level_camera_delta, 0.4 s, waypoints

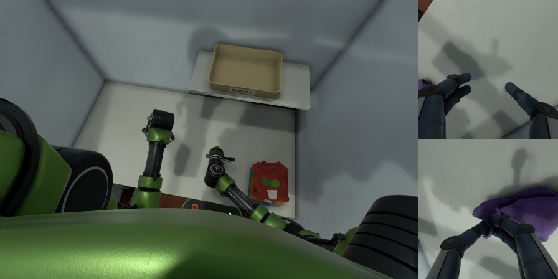R 35 907 300, 4 94 35, -8 35 -93, 0, tips 0 -6 145, 12 7 146, -12 9 145. L -204 795 377, 0 100 0, -52 0 85, 56, tips 0 37 146, 12 -36 147, -12 -36 147. Base. Camera 967, 0 92 40, 100 0 0

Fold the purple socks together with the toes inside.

R500497475529503497500t500528482i500477488m500479489 L500500500500500500499t500501500i500499500m500500500 B500500500
